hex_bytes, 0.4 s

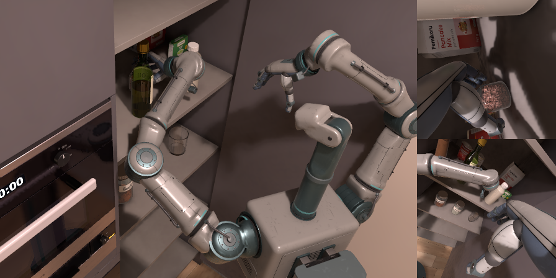R 256 686 939, 0 100 0, -67 0 74, 93, tips 15 -10 122, 21 103 119, 4 105 123, -13 105 119, -28 101 98. L -123 846 1182, -79 60 -10, 15 2 -99, 84, tips 15 2 122, 21 -97 121, 4 -97 123, -13 -98 119, -28 -96 101. Camera 885, 8 67 73, 99 -12 0

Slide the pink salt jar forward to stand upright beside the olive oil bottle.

8008008008008008000008008008008008008008008008008008008008008008008008008008008008003A57FA7A980180085E81680085E80080085C800806847823
